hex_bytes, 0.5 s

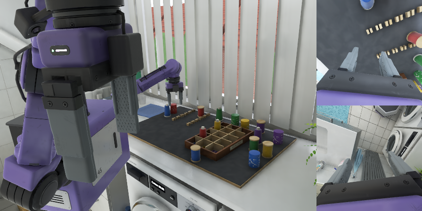R -66 128 255, 0 100 0, 32 0 95, 94. L 63 485 1413, 0 100 -1, 99 0 16, 56. Base. Camera 622, -2 33 94, 100 7 0

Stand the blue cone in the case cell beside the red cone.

800800800800800800000C7B6B98757FD813A2867E800800800
